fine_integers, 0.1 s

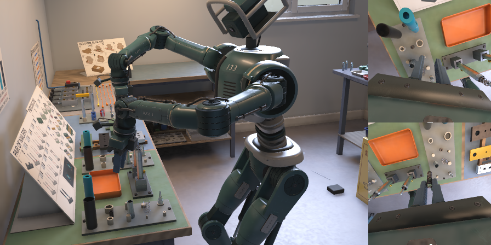R 493 -149 1014, 0 -1 -100, 1 -100 1, 13. L 537 167 940, 19 -14 -97, -49 -87 4, 25. Base. Camera 581 1391 1498, -20 -92 -33, -98 22 -3
49332,-14938,101379,31335,147,-46,1333,53694,16691,94035,29355,-7549,3305,2533,0,0,0

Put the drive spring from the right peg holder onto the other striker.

48015,-10981,104360,31362,150,-76,38,55638,19495,91091,28447,-9472,4210,2533,-2,-5,0
